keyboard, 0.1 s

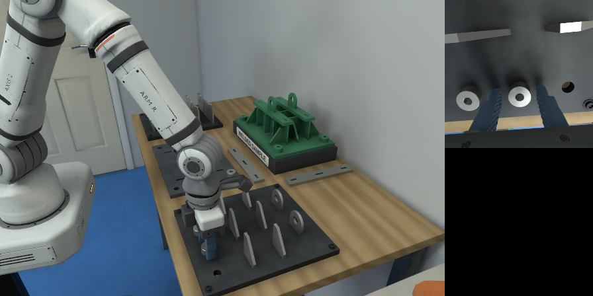R -51 509 493, 0 100 0, 35 0 -94, 43. Base. Camera 527, -2 48 88, 100 3 0

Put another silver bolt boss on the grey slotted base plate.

-
